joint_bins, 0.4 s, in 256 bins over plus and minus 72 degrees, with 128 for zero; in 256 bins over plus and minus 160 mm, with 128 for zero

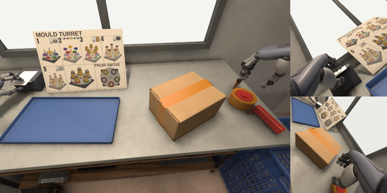R joints 58 61 -22 102 90 -95 -12, 502 -330 1011, 0 0 -100, 71 70 0, 43, tips 15 18 124, 21 76 126, 4 76 125, -12 75 122, -27 78 110. L joints 21 53 11 46 135 -51 -94, 599 647 856, 81 -15 -57, -56 10 -82, 26, tips 15 -26 124, 21 -67 126, 4 -67 126, -13 -67 122, -28 -70 109. Torso joints 579. Base. Head 4 46. Camera 131 5 1292, 70 4 -72, 6 -100 0

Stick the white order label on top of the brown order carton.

134 124 126 122 130 123 122 111 128 129 128 128 127 128 128 128 128 128 127 128 128 127 128 129 128 128 127 128 128 128 51 128 124 128 128 132 128 128 132 128 128 131 128 128 131 128 128 128 128 128 128 128
